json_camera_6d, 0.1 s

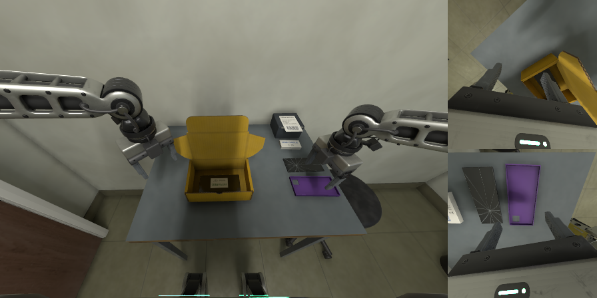R 311 79 490, 0 68 74, 25 71 -65, 90. L -187 46 434, 1 67 74, 73 -51 46, 83. Base. Head 0 48. Camera 1311, 0 -67 -74
{"right": {"position": [0.311, 0.079, 0.490], "rotation": [0.968, -0.181, 0.173, 0.251, 0.713, -0.655], "gripper": 0.090}, "left": {"position": [-0.187, 0.046, 0.434], "rotation": [-0.687, -0.535, 0.491, 0.726, -0.512, 0.458], "gripper": 0.083}, "base": [0.000, 0.000, 0.000], "head": [-0.001, 0.837]}

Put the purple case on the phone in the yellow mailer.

{"right": {"position": [0.325, 0.091, 0.502], "rotation": [0.998, -0.046, 0.052, 0.069, 0.738, -0.671], "gripper": 0.090}, "left": {"position": [-0.204, 0.034, 0.423], "rotation": [-0.452, -0.661, 0.599, 0.892, -0.333, 0.306], "gripper": 0.083}, "base": [0.000, 0.000, 0.000], "head": [-0.001, 0.836]}
